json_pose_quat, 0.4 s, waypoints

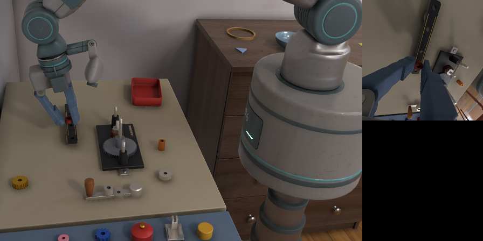R 621 38 58, -23 -3 -97, -96 -13 23, 18. Base. Camera 523 991 652, -15 -84 -52, -99 11 10
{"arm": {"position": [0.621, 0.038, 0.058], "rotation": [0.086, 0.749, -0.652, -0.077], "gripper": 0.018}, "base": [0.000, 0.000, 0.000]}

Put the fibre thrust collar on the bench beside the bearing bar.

{"arm": {"position": [0.621, 0.038, 0.055], "rotation": [0.086, 0.749, -0.652, -0.076], "gripper": 0.013}}
